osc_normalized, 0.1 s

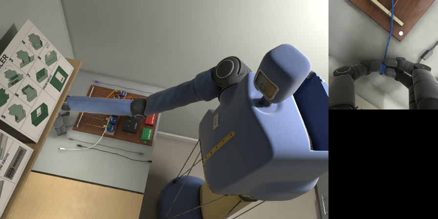R 951 -370 5, -3 -8 -100, -36 93 -7, 5, tips 0 -16 159, 15 12 160, -15 13 160. Base. Camera 511 478 1557, -13 -54 -83, -99 5 12

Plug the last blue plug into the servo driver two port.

[0.002, -0.002, 0.019, 0.000, 0.000, 0.000, 1.00, 0.000, 0.006, -0.003, 0.000, 0.000, 0.000, 0.000, 0.000, 0.000, 0.000, 0.000, 0.000]
